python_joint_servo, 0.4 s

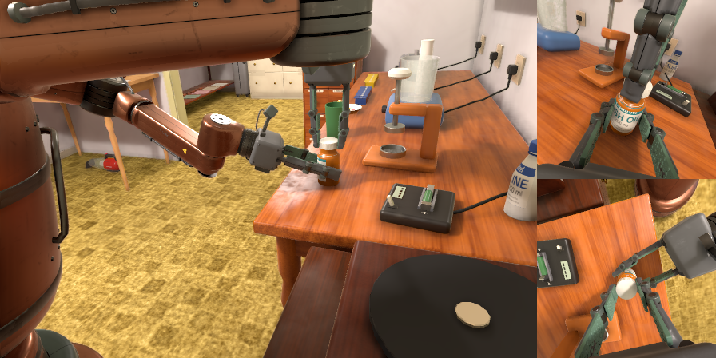R joints 87 51 -69 84 90 -91 -155, 716 -209 112, 0 1 -100, -44 90 0, 40. L joints 73 24 -89 82 -14 -31 -83, 718 -207 38, 67 -64 -37, -69 -72 0, 46. Torso joints 291. Camera 133 -654 372, 60 67 -44, 72 -69 -7
right.servo_j([1.510, 0.883, -1.197, 1.467, 1.574, -1.582, -2.706])
right.gripper.move(0.040)
left.servo_j([1.270, 0.417, -1.556, 1.433, -0.240, -0.548, -1.455])
left.gripper.move(0.046)
torso.move(0.291)

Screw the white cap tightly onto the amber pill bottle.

right.servo_j([1.497, 0.874, -1.206, 1.463, 1.558, -1.574, -2.513])
right.gripper.move(0.029)
left.servo_j([1.269, 0.415, -1.556, 1.428, -0.244, -0.546, -1.457])
left.gripper.move(0.036)
torso.move(0.290)
